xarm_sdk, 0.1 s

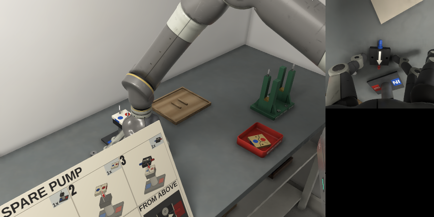R 627 -114 28, 0 0 -100, 86 51 0, 72, tips 0 -49 176, 30 125 157, 0 46 178, -30 122 159. Base. Camera 346 670 803, 22 -79 -57, -96 -29 3
arm.set_servo_cartesian([627.0, -114.5, 28.4, -179.9, -0.1, 120.4])
arm.set_gripper_position(399)
arm.move_thumb(0.0, -48.5, 176.1)
arm.move_index(30.3, 124.5, 157.0)
arm.move_middle(0.0, 46.3, 178.4)
arm.move_ring(-30.3, 122.3, 159.2)
base.move(0.0, 0.0, 0.0)

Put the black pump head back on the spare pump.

arm.set_servo_cartesian([627.6, -114.5, 25.3, -180.1, 0.0, 120.4])
arm.set_gripper_position(402)
arm.move_thumb(0.0, -49.3, 176.2)
arm.move_middle(0.0, 46.6, 178.4)
arm.move_ring(-30.3, 125.1, 156.4)
base.move(0.1, 0.0, 0.0)
